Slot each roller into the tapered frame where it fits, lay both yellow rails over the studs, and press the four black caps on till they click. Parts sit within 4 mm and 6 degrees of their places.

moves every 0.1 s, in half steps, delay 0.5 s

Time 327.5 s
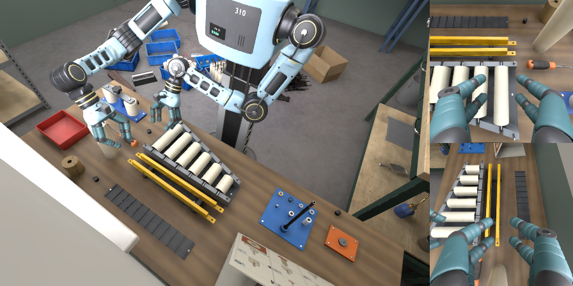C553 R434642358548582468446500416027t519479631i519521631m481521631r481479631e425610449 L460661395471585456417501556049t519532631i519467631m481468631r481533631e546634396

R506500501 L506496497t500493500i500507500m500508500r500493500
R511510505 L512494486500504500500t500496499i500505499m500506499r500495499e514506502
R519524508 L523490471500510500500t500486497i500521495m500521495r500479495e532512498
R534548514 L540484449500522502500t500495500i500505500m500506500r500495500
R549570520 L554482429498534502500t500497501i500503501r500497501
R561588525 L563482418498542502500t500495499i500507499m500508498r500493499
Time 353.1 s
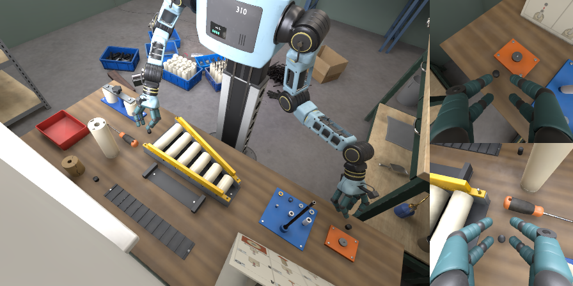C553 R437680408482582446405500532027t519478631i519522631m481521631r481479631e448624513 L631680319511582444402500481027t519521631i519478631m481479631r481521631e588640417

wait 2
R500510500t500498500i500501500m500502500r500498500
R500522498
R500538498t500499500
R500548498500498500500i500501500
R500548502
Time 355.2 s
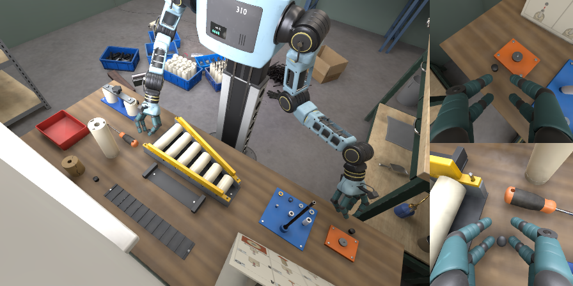C553 R437690407482582446405500531030t519477631i519523631m481517631r481483631e450627512 L631681319512582444402500481027t519521631i519478631m481479631r481521631e588640417

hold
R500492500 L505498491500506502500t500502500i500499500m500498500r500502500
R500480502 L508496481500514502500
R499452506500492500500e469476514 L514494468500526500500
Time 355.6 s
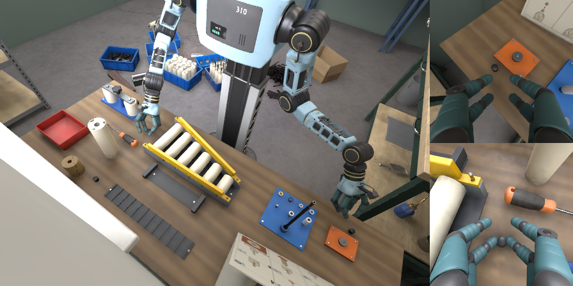C553 R437690408482582446405500531030t519477631i519523631m481515631r481486630e450627512 L631681319512582444402500481027t519521631i519478631m481479631r481521631e588640417

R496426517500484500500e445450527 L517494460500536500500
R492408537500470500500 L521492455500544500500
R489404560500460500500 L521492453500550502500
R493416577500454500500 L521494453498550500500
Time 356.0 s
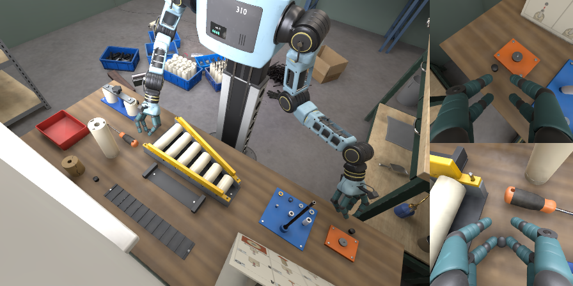C553 R437690408482582446405500531030t519477631i519523631m481514630r481486630e450627512 L631681319511582444402500481027t519522631i519478631m481479631r481522631e589640417

R500432585500452500500e415322548 L521494453498548500500
R514450585500450498500e455346546 L517500460498540500500
R526462581500448498500e521412558 L514504468500530500500
R540474578500448500500e581478571 L510506481500518500500
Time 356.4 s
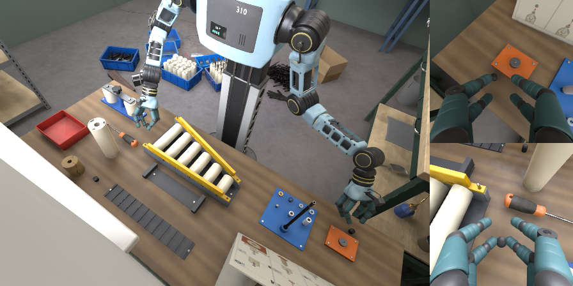C553 R437681410486582445403500525030t519477631i519523631m481514630r481486630e443621515 L634680313501582443400500498030t519523631i519477631m481477631r481523631e597638411

R549482573500448500500e615522573
R565492555498448500500e603538550 L504500498
R582500530498448498500e571542524
R595508499500448498500e528550495
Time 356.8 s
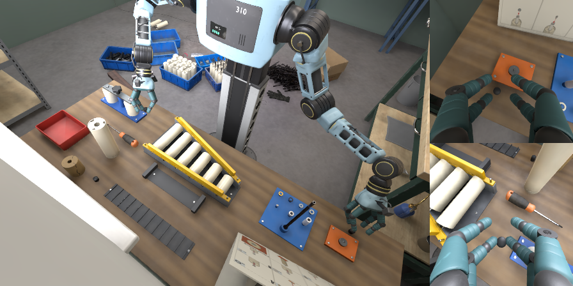C553 R436669423499582443400500501030t519477631i519523631m481514630r481486630e430595525 L636680305486582445403500524030t519523631i519477631m481477631r481523631e606633402

R597512472500448500500e484554468
R597518450500452500500e455562443
R591524439500456500500e451574425
R570526447500466500500
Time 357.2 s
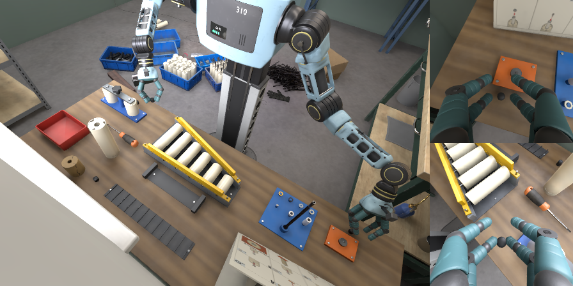C553 R443666434515582445404500473030t519477631i519523631m481514630r481486630e444594535 L638680303481582446405499532030t519523631i519477631m481477631r481523631e609630398

R546524462500476500500
R526516479
hold
R504504498
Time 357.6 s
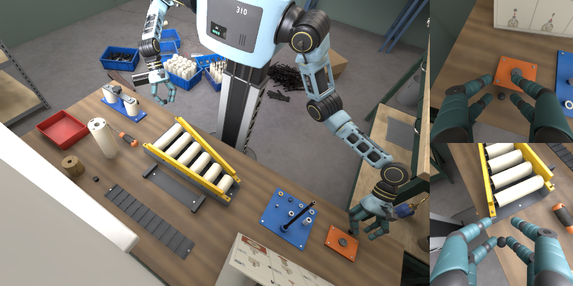C553 R459667432530582451415499447030t519477631i519523631m481514630r481486630e445602532 L638681303481582446405500532030t519523631i519477631m481477631r481523631e609630398

hold
hold
hold
hold
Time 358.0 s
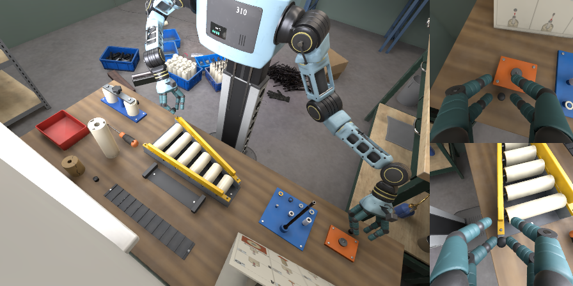C553 R469671424537582456424499435030t519477631i519523631m481514630r481486630e441611523 L638681303481582446405500532030t519523631i519477631m481477631r481523631e609630398

hold
L498498502
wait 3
R505502495 L500508502
R513504488 L500520502
R516508484 L500536502
R516510482 L498546502
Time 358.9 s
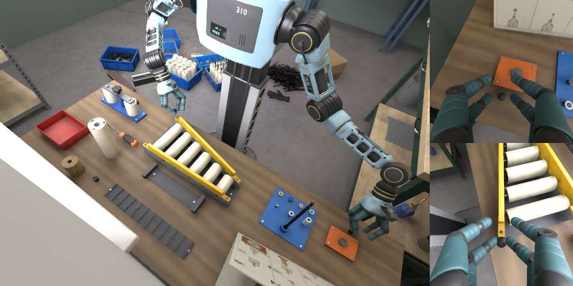C553 R469671424537582457425500434030t519477631i519523631m481514630r481486630e441612523 L638680303481582446405500532030t519523631i519477631m481477631r481523631e609630398

R511512489 L498544502
R505514493 L498536502
R502516500 L498522502
R500518500
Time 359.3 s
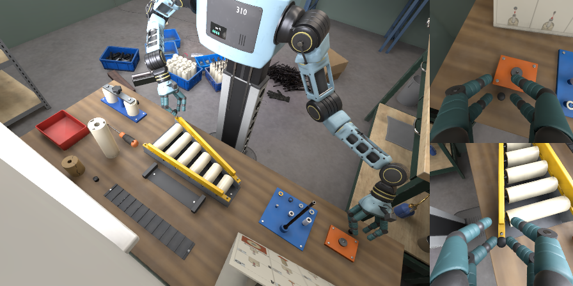C553 R470672423537582457425500434030t519477631i519523631m481514630r481486630e442613522 L638682303481582446405500532030t519523631i519477631m481477631r481523631e609630398

R500520502
R500520502 L500500502
R500514502
hold
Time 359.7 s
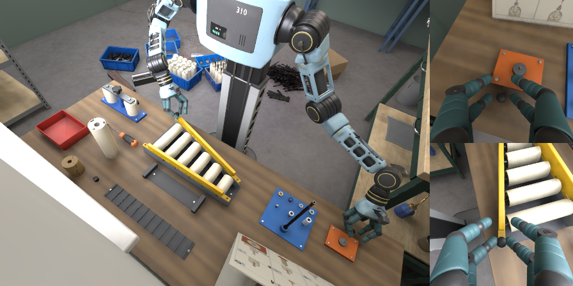C553 R472674421537582457425500434030t519477631i519523631m481514630r481486630e443617520 L637689303481582446405499532030t519523631i519477631m481477631r481523631e608631396

hold
hold
Lm500508501r500491501
Lm500513498r500487498
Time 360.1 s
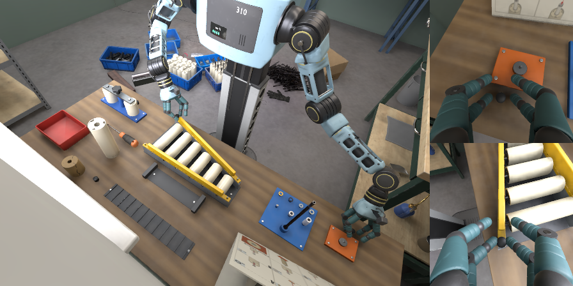C553 R472677421537582457425500434030t519477631i519523631m481514630r481486630e444618520 L637690303481582446405500532030t519523631i519477631m481477631r481523631e607631396

Lm500513497r500486497
Lm500514496r500485495
Lm500515494r500484494
hold
hold
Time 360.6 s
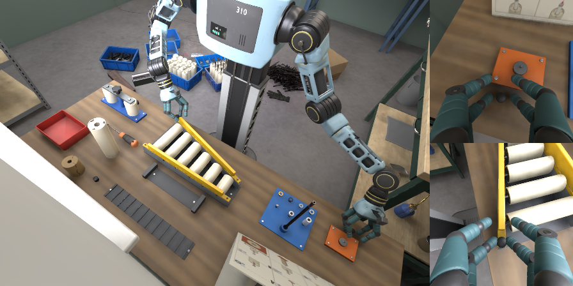C553 R472677421537582457425499434030t519477631i519523631m481515630r481486630e444618519 L637690303481582446405500532030t519523631i519477631m481478631r481522631e607631396

Lm500515493r500486494
hold
hold
Rt500502500i500498500m500509500r500491500
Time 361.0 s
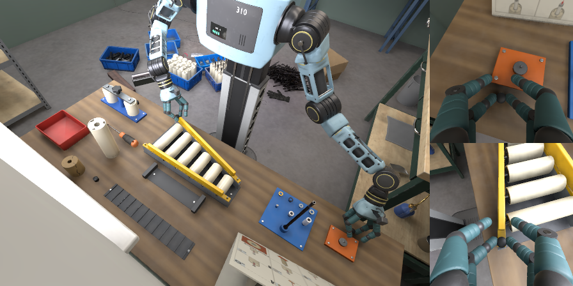C553 R472677421537582457425499434030t519477631i519523631m481515630r481486630e444618519 L637690303481582446405500532030t519523631i519477631m481485631r481514631e607631396

Rm500508499r500493499
Rm500508499r500493498
Rm500506500r500494500
Rm500501501r500498501
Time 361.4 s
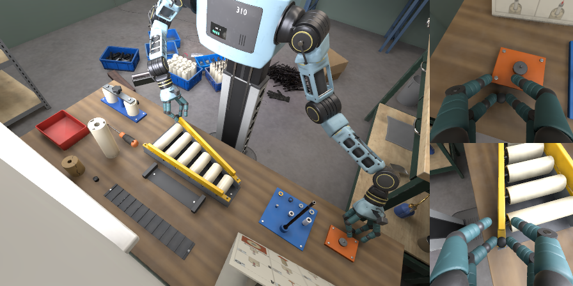C553 R472677421537582457425499434030t519477631i519523631m481515630r481486630e444618519 L637690303481582446405500532030t519523631i519477631m481485630r481514631e607631396

Rm500499502
Rm500498501r500501501
Rr500501501
hold
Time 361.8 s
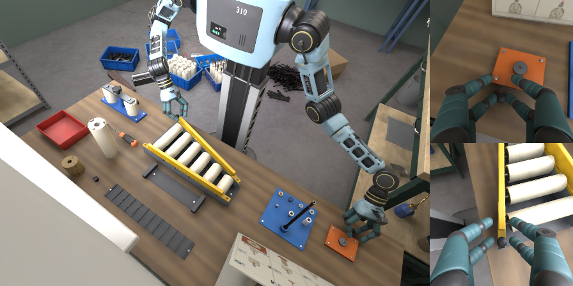C553 R472678421537582457425500434026t519479631i519521631m481522629r481480629e444618519 L637690303481582446405500532030t519523631i519477631m481486630r481514631e607631396

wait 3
R498500500
hold
hold
R498500502
hold
hold
R498490502
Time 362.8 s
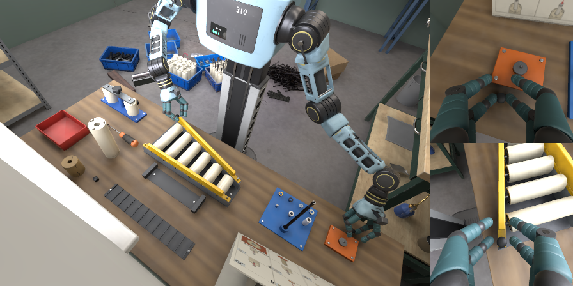C553 R472678421537582457425500434026t519479631i519521631m481522631r481479631e444618519 L637690303481582446405500532030t519523631i519477631m481486630r481514631e607631396

R496478502
R492472499
R487472493500500498500
R480478486
R478486483
R480500486
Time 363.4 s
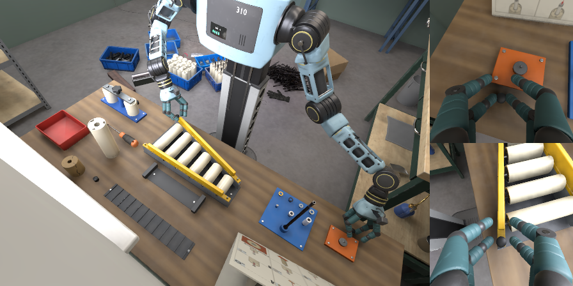C553 R472677421537582457425500434026t519479631i519521631m481522631r481479631e444618519 L637690303481582446405500532030t519523631i519477631m481486630r481514631e607631396

R487510492
R494518497
R498520500500502500500
R498526500r500501500
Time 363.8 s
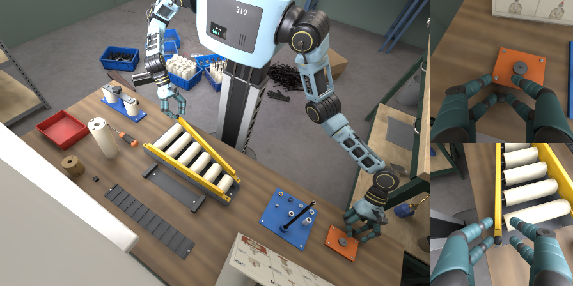C553 R470673419538582457425500434026t519479631i519521631m481522631r481479631e442617519 L637690303481582446405500532030t519523631i519477631m481486630r481514631e607631396

R498532500r500501501
R496530500r500501502
R494526501r500503502
R494516499r500505502
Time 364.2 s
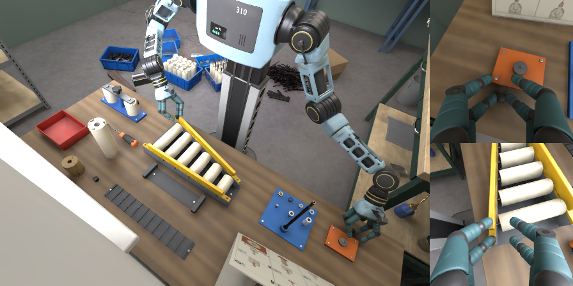C553 R468674418538582457425500434026t519479631i519521631m481522631r481478631e441618517 L638690303481582446405500532030t519523631i519477631m481486630r481514631e607631396

R492504499r500507502
R494494499
R498488502r500506502
R507488507r500502502
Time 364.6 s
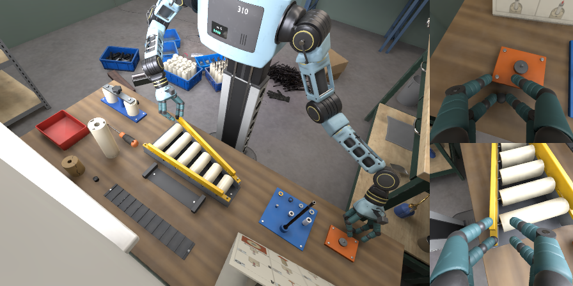C553 R468674418538582457424502435026t519479631i519521631m481522631r481481629e442618517 L638690303481582446405499532030t519523631i519477631m481486630r481514631e607631396

R518490514r500497501
R520502520r500494500
R520516520r500495499
R514526514
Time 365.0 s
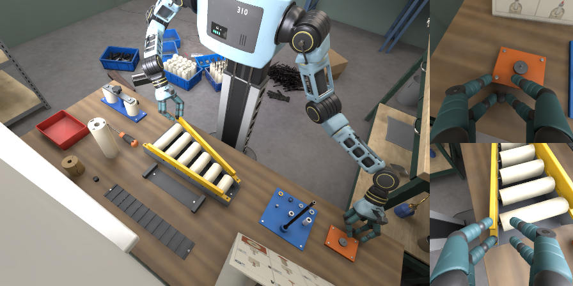C553 R468674418538582458424502435026t519479631i519521631m481522631r481482631e441618517 L638690303481582446405500532030t519523631i519477631m481486630r481514631e607631396

R507530509
R500522504
R500514502
hold
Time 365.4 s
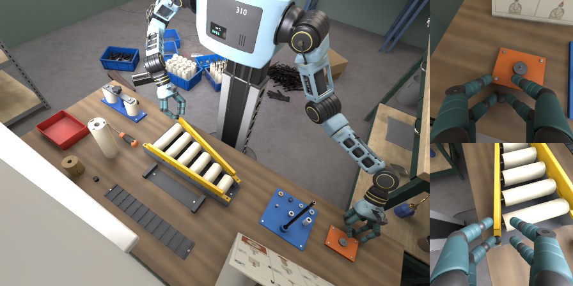C553 R470673420537582456424500435026t519479631i519521631m481522631r481482632e442617519 L637690303481582446405500532030t519523631i519477631m481486630r481514631e607631396

R500502502
hold
hold
Rt500505500i500494500m500496500r500505500
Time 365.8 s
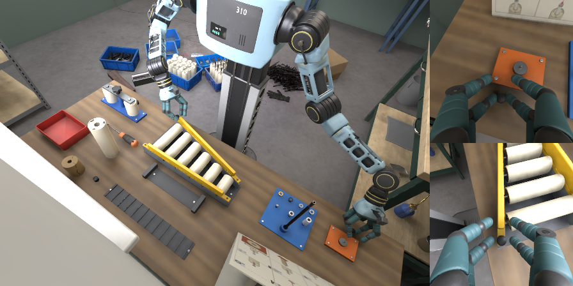C553 R471677421538582456424500435026t519479631i519521631m481522631r481479631e444617520 L637690303481582446405500532030t519523631i519477631m481486630r481514631e607631396

hold
Rt500505500m500496500r500505500
Rm500496500
Rt500503499i500495498m500496499r500505498
Rt500501500i500499500m500498500r500501500
Rm500498500
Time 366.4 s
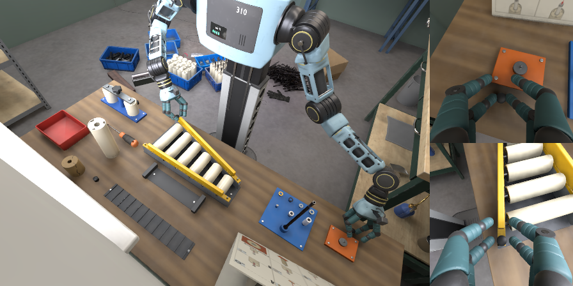C553 R472678421538582456424500435021t519481631i519519631m481520631r481481631e444617520 L637690303481582446405500532030t519523631i519477631m481486630r481514631e607631396

hold
Rt500499500i500501500
Rm500497500
R500498502
R500494502
R500490502m500497500r500502499
R500484500
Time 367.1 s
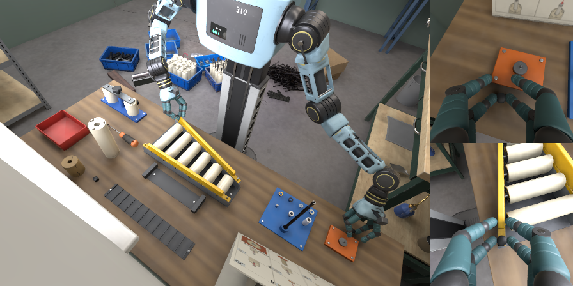C553 R472678421538582456424500435014t519485631i519515631m481516631r481484632e444617520 L637690303481582446405500532030t519523631i519477631m481486630r481514631e607631396

R500478500
R500472502
R500474502
R498484502m500501499r500499500
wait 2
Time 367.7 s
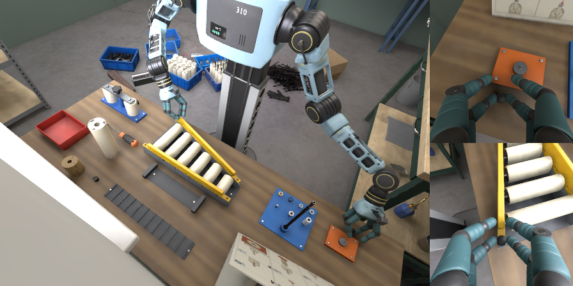C553 R472676421538582456424500435014t519485631i519515631m481516632r481484631e444617520 L637690303481582446405500532030t519523631i519477631m481486630r481514631e607631396

Rm500501500
hold
hold
R493498507500502500500t500492500i500508500m500508500r500492500 L500490500
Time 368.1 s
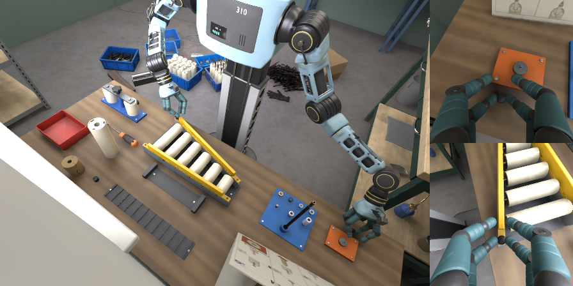C553 R472672421537582456424500435014t519485631i519515631m481514631r481486631e443616520 L637690303481582446405500532030t519523631i519477631m481486630r481514631e607631396

R484498516500506500500 L498480504
R458502537498516498500t500494500 L490464515500504500500
R431508561496528498500 L478452535500512500500
R409514581494538497500e517402576 L455448560500522500500
R396516591492544499500e552414580 L435450580500530500500
R389518596492546499500e596444577 L416458591498538500500
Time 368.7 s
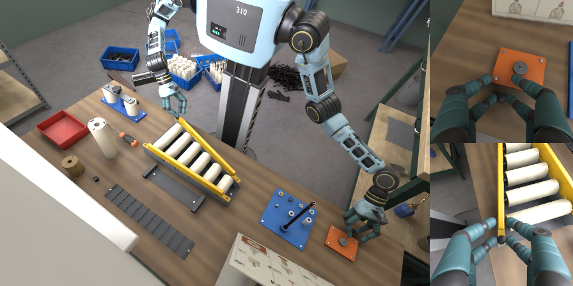C553 R471672421537582456424500435017t519483631i519516631m481516631r481483631e442616520 L637690303481582446405500532030t519523631i519477631m481486630r481514631e607631396

R383518599494548501500e634482562 L404464592500544500500
R381520601494550501500e654508544 L395470585500548502500
R381520601494550501500e653532518 L392476577500552502500
R382520593494550499500e638554492 L393478567500552502500
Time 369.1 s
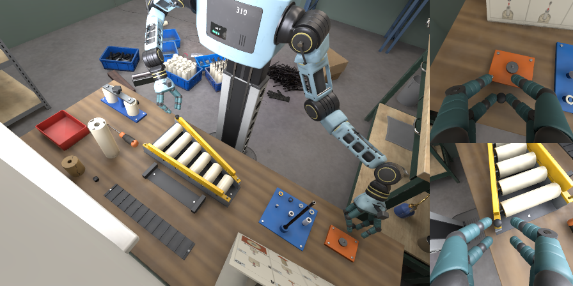C553 R463673429533580451416501445029t519477631i519523631m481523631r481477631e442605529 L635684307479582447407500537030t519523631i519477631m481486630r481514631e607632402

R383518579494548499500e613572468 L392480557500552502500
R389516546494544499500e575584451 L393482549500552502500
R397514514494538499500e539586441 L392484543502552504500
R423512493496528498500e514570448 L394486537502552502500
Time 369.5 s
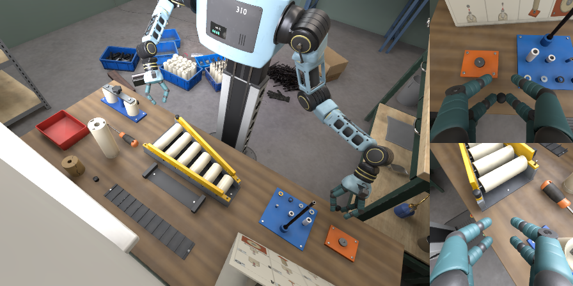C553 R444676443520578441405500468030t519477631i519523631m481523631r481477631e459599539 L620677321469582452417501555030t519523631i519477631m481486630r481514631e605634416

R448508486498520498500 L391486531500552502500
R473504489 L390486525500552502500
R487502493 L390486519500552502500
L389488515500552502500
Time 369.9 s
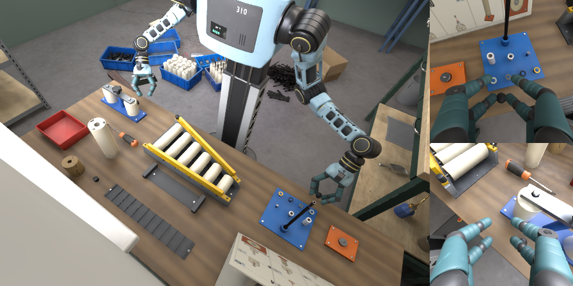C553 R425678456504576435400500493030t519477631i519523631m481523631r481477631e478609536 L603674331457582462435501576030t519523631i519477631m481486630r481514631e603634424

L386488510500552502500
L383488502500552502500
L381488496500552502500
L376490489500552502500
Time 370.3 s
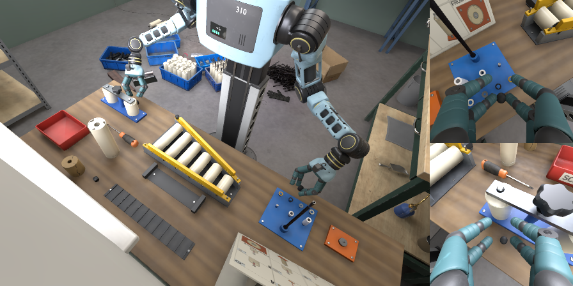C553 R415680455497574433400501506030t519477631i519523631m481523631r481477631e479618530 L586672337448582476458501591030t519523631i519477631m481486630r481514631e603634425

L371490481500552500500
L366492472500550500500
L365494464500546500500
L370500455500540500500e430500388
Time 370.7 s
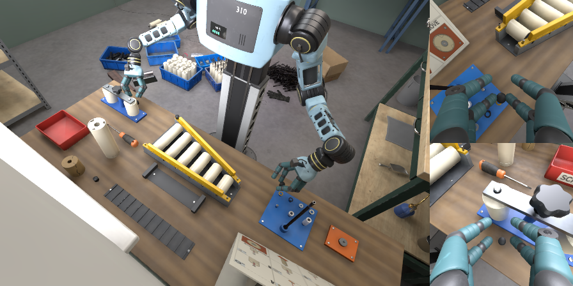C553 R414680455496574433400501507030t519477631i519523631m481523631r481477631e479618530 L568670339443582491485500599030t519523631i519477631m481486630r481514631e604634419

L381506450500536500500
L410512458498526502500
L444514470498516502500
L472512485
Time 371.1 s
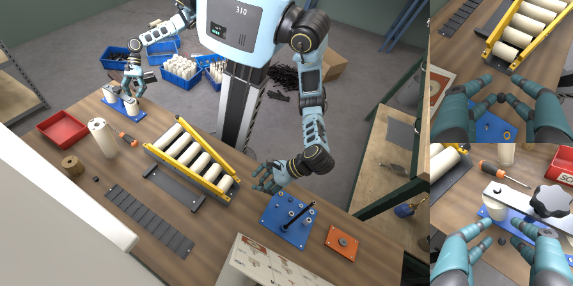C553 R414680454496574433400501507030t519477631i519523631m481523631r481477631e479618530 L548669337443582508513500599030t519523631i519477631m481486630r481514631e601636405

L489506493
hold
hold
hold
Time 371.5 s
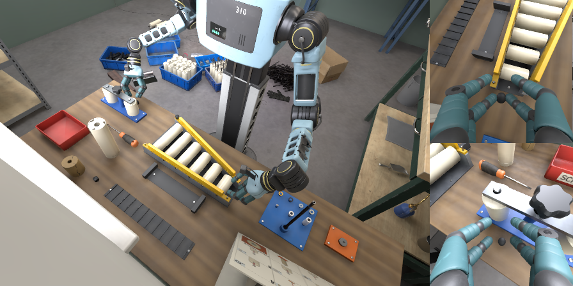C553 R414680454496574433400501507030t519477631i519523631m481523631r481477631e479618530 L529669330446582520533499594030t519523631i519477631m481486630r481514631e590635388

hold
hold
hold
R504498502
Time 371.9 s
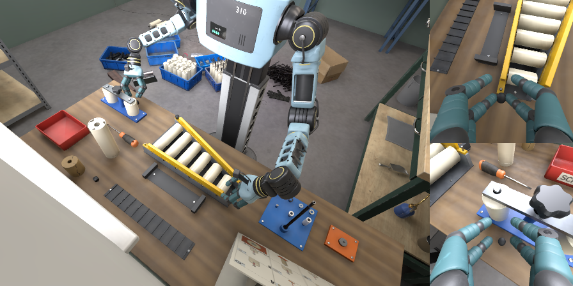C553 R414680454496574433400501507030t519477631i519523631m481523631r481477631e479618530 L525671328446582521536500593030t519523631i519477631m481486630r481514631e587635385

L502500500
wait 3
R500512500 L495502505
R498524500500498502500 L487504508
R498538500 L481508510
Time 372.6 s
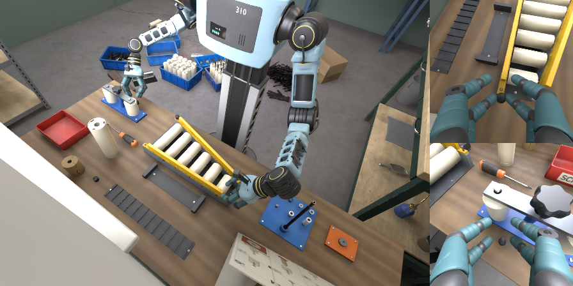C553 R414680454496574433400501507030t519477631i519523631m481523631r481477631e479618530 L525671328446582521536500593030t519523631i519477631m481486630r481514631e587635385

R498548500 L479510511
R500546500 L485512508
R502538502 L493514505
R502524502 L498516502
L502518502
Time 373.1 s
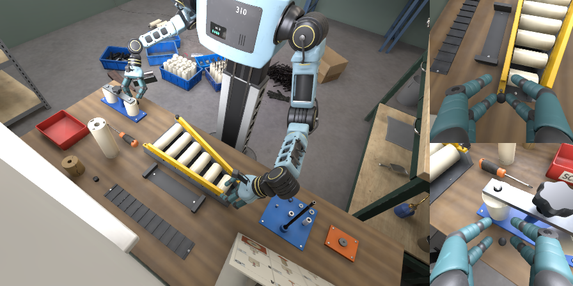C553 R414682454496574433400500506030t519477631i519523631m481523631r481477631e479619529 L524672329446582521536500593030t519523631i519477631m481486630r481514631e587635386

L502518502
L502518502
L500514502
hold
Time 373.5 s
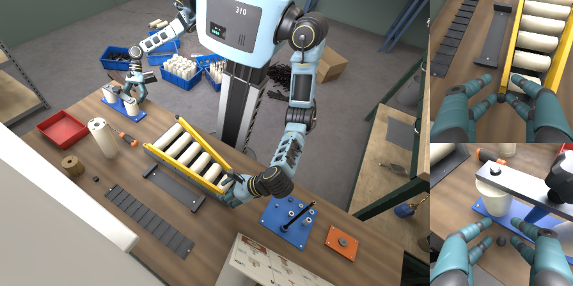C553 R414689454496574433400500506030t519477631i519523631m481523631r481477631e478621527 L522674330446582521536500593030t519523631i519477631m481486630r481514631e586635386

hold
hold
Lt500498500i500502500m500494500r500506500
Lm500491500r500509500
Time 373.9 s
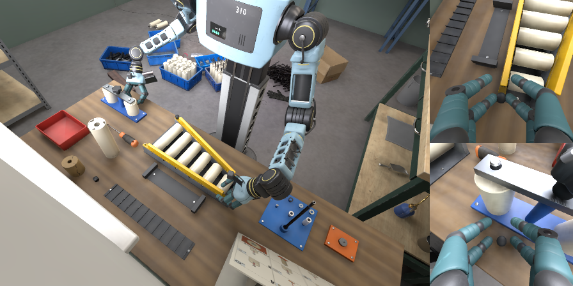C553 R414690454496574433400500506030t519477631i519523631m481523631r481477631e478621527 L522677330446582521536500593030t519523631i519477631m481486630r481514631e586636387

L502500500m500492499r500508499
Lm500493500r500507500
Lm500499501r500502501
Lm500501501r500499501
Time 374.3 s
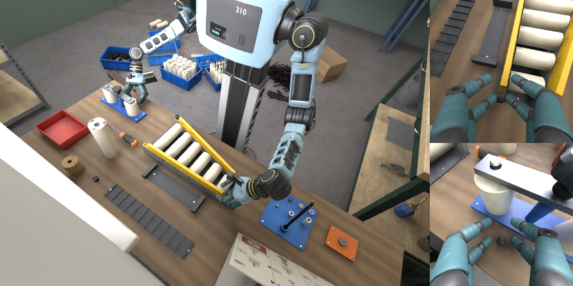C553 R414690454496574433400500506030t519477631i519523631m481523631r481477631e478621527 L522677330446582521536500593030t519523631i519477631m481485630r481514631e585636387

hold
hold
hold
Rm500492501r500508501
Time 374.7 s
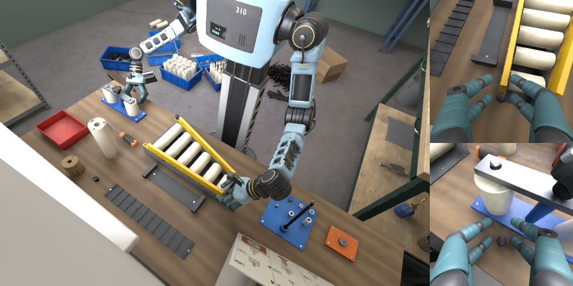C553 R414690454496575433400500506030t519477631i519523631m481523631r481477631e478621527 L522677330446582521536500593026t519521631i519479631m481477630r481523630e585636387

Rm500487497r500513497
Rm500486497r500513497
Rm500486496r500514496
Rm500486495r500514495
Rm500485493r500515494
Rr500514494
hold
